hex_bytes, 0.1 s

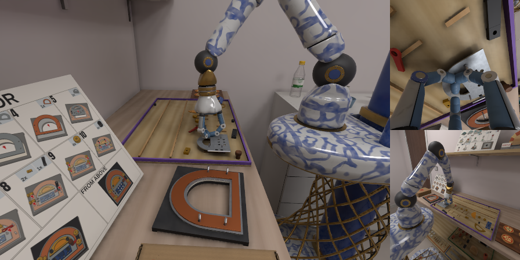R 53 326 640, 7 99 -13, 44 -15 -89, 0, tips 0 -7 132, 6 3 131, -7 4 132. Base. Camera 348, 0 42 91, 100 -1 0

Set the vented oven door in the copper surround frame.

8028097D180E8047FFFEE80080D8007F37F37F380C7FE7F5800800800
